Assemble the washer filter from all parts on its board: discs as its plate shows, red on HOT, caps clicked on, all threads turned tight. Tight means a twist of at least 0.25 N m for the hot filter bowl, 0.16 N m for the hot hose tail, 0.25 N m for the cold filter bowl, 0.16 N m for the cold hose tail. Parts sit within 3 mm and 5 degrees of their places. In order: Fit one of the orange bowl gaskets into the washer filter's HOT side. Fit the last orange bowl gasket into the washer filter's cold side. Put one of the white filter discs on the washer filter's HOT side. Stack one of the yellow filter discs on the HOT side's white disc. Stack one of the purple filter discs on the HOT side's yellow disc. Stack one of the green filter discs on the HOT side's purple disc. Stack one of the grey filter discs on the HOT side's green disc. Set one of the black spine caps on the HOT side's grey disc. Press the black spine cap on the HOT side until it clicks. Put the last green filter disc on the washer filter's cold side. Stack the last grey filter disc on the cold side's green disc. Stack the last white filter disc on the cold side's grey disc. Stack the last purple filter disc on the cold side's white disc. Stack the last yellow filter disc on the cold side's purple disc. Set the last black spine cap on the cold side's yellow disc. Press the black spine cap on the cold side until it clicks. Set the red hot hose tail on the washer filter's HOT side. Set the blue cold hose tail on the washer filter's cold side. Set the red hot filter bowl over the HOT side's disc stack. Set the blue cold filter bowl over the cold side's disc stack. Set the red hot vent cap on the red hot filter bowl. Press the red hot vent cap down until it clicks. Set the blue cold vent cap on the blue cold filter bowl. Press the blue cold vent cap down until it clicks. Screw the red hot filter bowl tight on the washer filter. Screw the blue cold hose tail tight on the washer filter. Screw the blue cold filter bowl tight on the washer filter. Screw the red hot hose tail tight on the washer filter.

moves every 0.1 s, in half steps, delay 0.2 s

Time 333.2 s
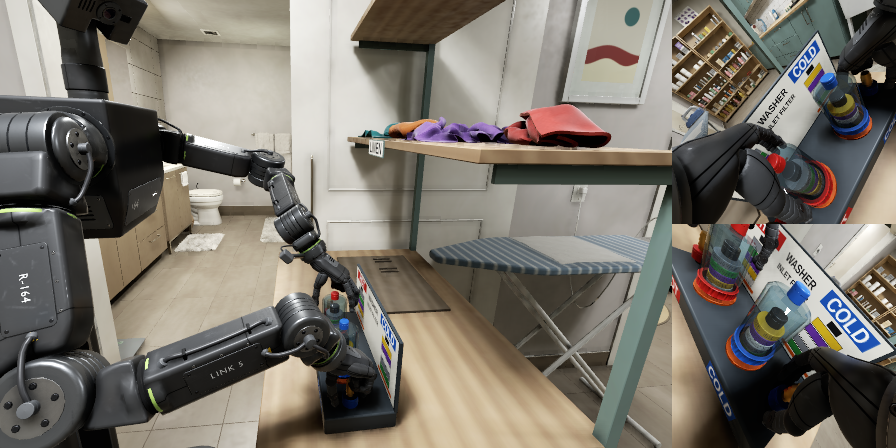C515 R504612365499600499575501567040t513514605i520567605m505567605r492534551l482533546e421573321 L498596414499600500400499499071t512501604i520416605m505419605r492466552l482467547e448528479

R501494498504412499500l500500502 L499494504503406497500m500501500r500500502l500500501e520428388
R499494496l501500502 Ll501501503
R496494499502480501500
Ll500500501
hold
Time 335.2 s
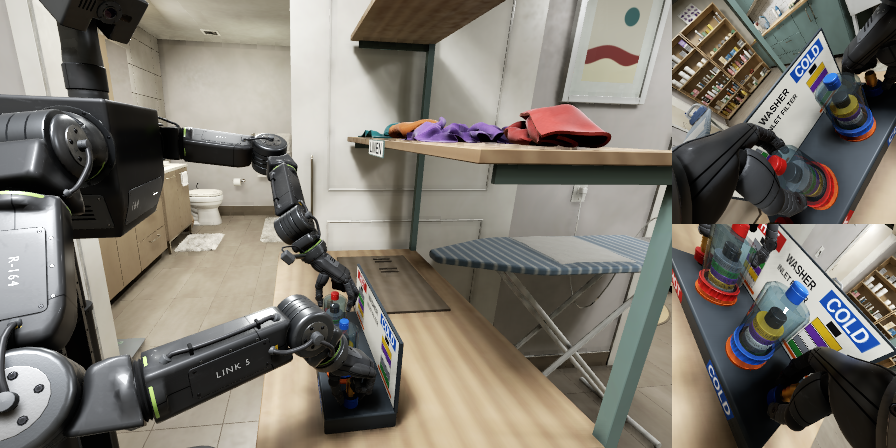C515 R505612365499600500593501536019t513525604i519555605m505558605r492534551l483533546e419572317 L498596414499600501406498535049t512491605i520428605m505429605r492466551l482467546e448517485

R496496499498568499500r500500498l500501498 L496498501497564497500
R494496498498550499500e496530566 L496498501499548497500e501502498
R498494499501542498500e495530575 L496498499498542499500i499517498r500499498l500499499
R500492500501540498500t499520492r500501499l500501499e474546648 L496498501500542500500
R496496499498540499500e470540665 L496498501500540500500e490556511
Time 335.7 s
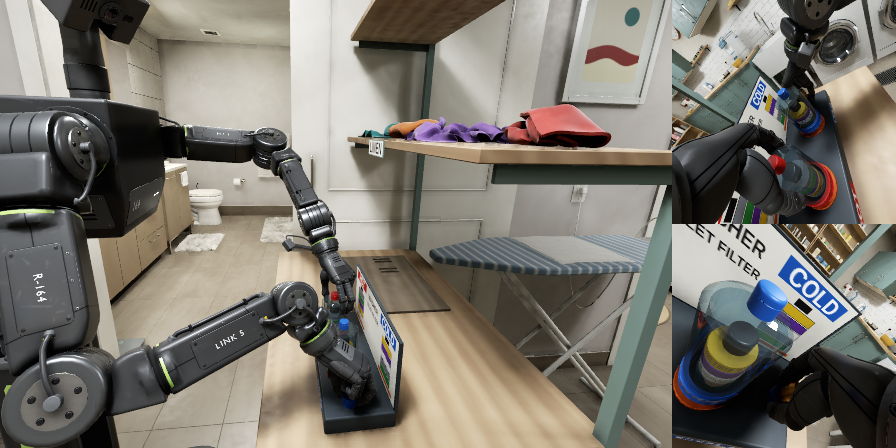C515 R505612365500600501598500478019t515524604i520555605m505557605r492534549l482534544e416581333 L498596414500600501442500581049t511490605i520428606m505428605r492466549l482466544e448515486

R492498499497534501500 L494498500499534502500
Rt499522492i499492498m500490496r499501499 Li499515498r499499499
hold
hold
R494496498t498520493i499490497m499487495r500501500
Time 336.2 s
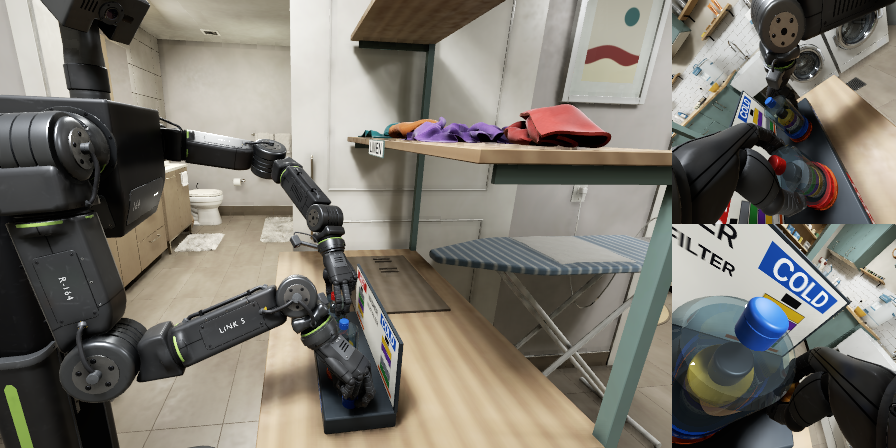C515 R505612365501600500590500457019t514524604i520555605m505557605r492535547l482535543e412586354 L498596414500600500461500592049t512491605i520428605m505429605r492465547l482465543e447522488

hold
Rt498514496i499493498m499491497 Lt502483498i500511500m500510499
R494496498499496502500t499504499i499498500m500497499 L494498500500496500500t501495500i500503500m500503500
R494496498499488502500t500499500i499501500m501501500r500499500 L494498500500488500500t500501500i500499500m500499500
R496498499500464500500i499502500m501501500 L494498500500462500500t500501500i500499500m500499500
R496498499500438500500t500498500i500502500m500502500e505488413 L493500502500438500500t500502500i500498500m500499500e504474499
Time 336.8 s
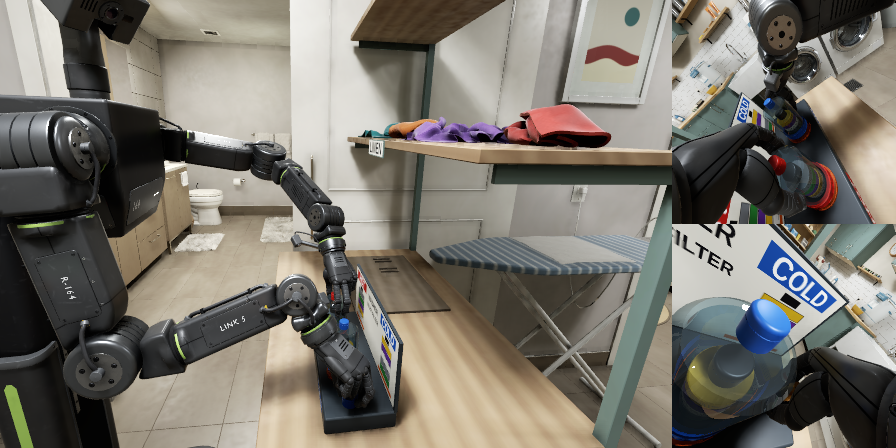C515 R505612365500600500591500458021t515523604i521557606m506559606r491536547l482535543e412586354 L498596414500600500461500592052t511492605i520427605m505428606r491465547l482465543e447522488

R498498499502416501500t499498500i500502500m500502500 L494498500500416500500t501502500i500498500m500498500e494508511
R498500499501396503500t499493500i500506500m500506500r500500501l500500501 L496500499500396500500t501507500i499494500m500495500r500500501l500500501
R497500501501380503500t498491500i500509500m500506500l500499503 L502498501498380499500t501509500i499492500m500493500r500501503l500502502
R497500503500370500500i500506500r500499505 L508496503498368495500t501507500i500495500m500494500r500501506l501503503e500558470
R497498501502368501500r500499504l501499504 L506494500498364495500i501500500m500497500l500501503e508544446
